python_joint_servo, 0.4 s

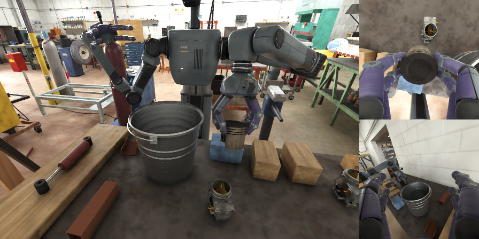R joints 3 25 58 135 -74 90 -106, 402 -303 514, 71 70 -7, 69 -71 -13, 151, tips 22 -87 176, 22 87 176, -22 87 176, -22 -87 176. L joints 74 60 -61 105 -103 97 -36, 610 229 249, 23 1 -97, 24 -97 5, 60, tips 22 40 175, 22 -39 175, -22 -47 175, -22 48 175. Torso joints 747. Camera 1146 170 558, -85 -21 -48, -23 97 -1
right.servo_j([0.052, 0.437, 1.004, 2.364, -1.287, 1.565, -1.848])
right.gripper.move(0.151)
right.move_thumb(0.022, -0.087, 0.176)
right.move_index(0.022, 0.087, 0.176)
right.move_middle(-0.022, 0.087, 0.176)
right.move_ring(-0.022, -0.087, 0.176)
left.servo_j([1.294, 1.053, -1.060, 1.827, -1.800, 1.690, -0.631])
left.gripper.move(0.060)
left.move_thumb(0.022, 0.040, 0.175)
left.move_index(0.022, -0.039, 0.175)
left.move_middle(-0.022, -0.047, 0.175)
left.move_ring(-0.022, 0.048, 0.175)
torso.move(0.747)

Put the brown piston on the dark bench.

right.servo_j([0.051, 0.436, 1.005, 2.365, -1.286, 1.566, -1.848])
left.servo_j([1.189, 0.975, -1.136, 1.687, -1.808, 1.663, -0.643])
left.gripper.move(0.046)
left.move_thumb(0.022, 0.010, 0.166)
left.move_index(0.022, 0.004, 0.159)
left.move_middle(-0.022, 0.003, 0.159)
left.move_ring(-0.022, -0.002, 0.160)
